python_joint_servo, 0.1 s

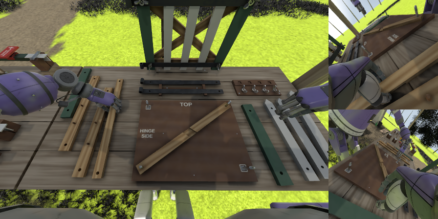R joints 113 98 -98 98 126 -83 -93, 312 -430 992, 0 0 -100, 3 100 0, 20, tips 15 29 125, 24 64 126, 6 65 126, -10 40 66. L joints 78 66 -81 91 115 -57 -83, 417 267 836, 0 0 -100, 1 100 0, 30, tips 16 -23 124, 21 -68 125, 4 -68 125, -12 -68 121. Torso joints 462. Base. Head 0 60. Camera 138 0 1332, 50 0 -87, 0 -100 0
right.servo_j([1.977, 1.716, -1.718, 1.717, 2.196, -1.449, -1.623])
right.gripper.move(0.020)
right.move_thumb(0.015, 0.029, 0.125)
right.move_index(0.024, 0.064, 0.126)
right.move_middle(0.006, 0.065, 0.126)
right.move_ring(-0.010, 0.040, 0.066)
left.servo_j([1.362, 1.146, -1.416, 1.581, 2.016, -0.995, -1.448])
left.gripper.move(0.030)
left.move_thumb(0.016, -0.023, 0.124)
left.move_index(0.021, -0.068, 0.125)
left.move_middle(0.004, -0.068, 0.125)
left.move_ring(-0.012, -0.068, 0.121)
torso.move(0.462)
base.move(0.000, 0.000, 0.000)
head.move(0.002, 1.052)

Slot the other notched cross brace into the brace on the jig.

right.gripper.move(0.021)
right.move_index(0.024, 0.065, 0.126)
left.servo_j([1.377, 1.162, -1.408, 1.607, 2.012, -1.010, -1.424])
left.gripper.move(0.015)
left.move_thumb(0.017, -0.050, 0.116)
left.move_index(0.020, -0.053, 0.121)
left.move_middle(0.004, -0.061, 0.123)
left.move_ring(-0.012, -0.064, 0.120)
head.move(0.002, 1.049)
